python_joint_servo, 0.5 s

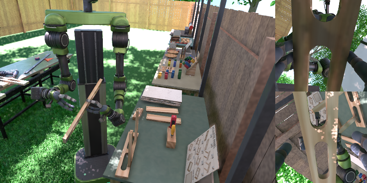R joints 29 -14 126 96 -79 137, 430 -149 1250, 28 85 -44, -58 -21 -78, 104, tips 0 -61 145, 12 60 146, -12 59 146. L joints -13 3 77 144 -84 113, 425 -55 1236, -33 -89 32, 55 10 83, 83, tips 0 49 145, 12 -50 147, -12 -50 147. Torso joints 832. Base. Camera 1470 -70 1867, -84 28 -46, 28 96 6
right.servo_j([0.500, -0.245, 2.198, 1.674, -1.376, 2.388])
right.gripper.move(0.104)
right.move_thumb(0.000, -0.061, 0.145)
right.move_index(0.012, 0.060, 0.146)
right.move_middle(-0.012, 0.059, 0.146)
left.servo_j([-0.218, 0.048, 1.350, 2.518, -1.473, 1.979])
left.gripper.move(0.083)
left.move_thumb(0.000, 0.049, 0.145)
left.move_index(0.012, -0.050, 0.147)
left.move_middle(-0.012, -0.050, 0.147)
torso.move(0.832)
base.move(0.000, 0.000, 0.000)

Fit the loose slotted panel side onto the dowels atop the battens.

right.servo_j([0.494, -0.262, 2.192, 1.682, -1.347, 2.374])
right.move_middle(-0.012, 0.060, 0.146)
left.servo_j([-0.277, 0.038, 1.303, 2.639, -1.477, 1.923])
left.gripper.move(0.068)
left.move_thumb(0.000, 0.022, 0.142)
left.move_index(0.012, -0.025, 0.145)
left.move_middle(-0.012, -0.026, 0.145)
